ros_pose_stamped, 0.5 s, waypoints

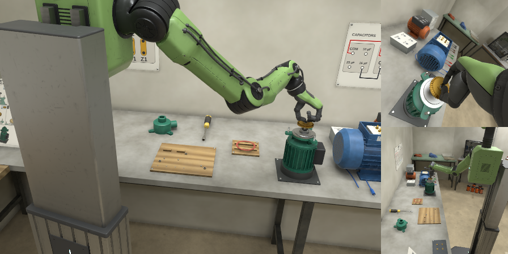R 518 -564 215, -1 0 -100, 20 -98 0, 0, tips 16 35 107, 19 54 109, 7 45 74, -10 41 66. Base. Camera -685 -543 767, 83 31 -46, 35 -94 2
pose: {position: {x: 0.5178, y: -0.5644, z: 0.2150}, orientation: {x: 0.995, y: 0.101, z: -0.003, w: 0.000}}
gripper: {position: 0.0000}
thumb: {thumb_x: 0.0161, thumb_y: 0.0346, thumb_z: 0.1069}
index: {index_x: 0.0192, index_y: 0.0543, index_z: 0.1087}
middle: {middle_x: 0.0069, middle_y: 0.0448, middle_z: 0.0740}
ring: {ring_x: -0.0100, ring_y: 0.0415, ring_z: 0.0659}
base: {forward: 0.0000, left: 0.0000, turn_left: 0.000}

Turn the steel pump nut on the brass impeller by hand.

pose: {position: {x: 0.5191, y: -0.5651, z: 0.2141}, orientation: {x: 0.995, y: 0.101, z: -0.003, w: 0.001}}
gripper: {position: 0.0021}
thumb: {thumb_x: 0.0082, thumb_y: 0.0338, thumb_z: 0.1060}
index: {index_x: 0.0270, index_y: 0.0557, index_z: 0.1088}
middle: {middle_x: 0.0069, middle_y: 0.0439, middle_z: 0.0731}
ring: {ring_x: -0.0100, ring_y: 0.0415, ring_z: 0.0651}
base: {forward: 0.0001, left: 0.0000, turn_left: 0.001}
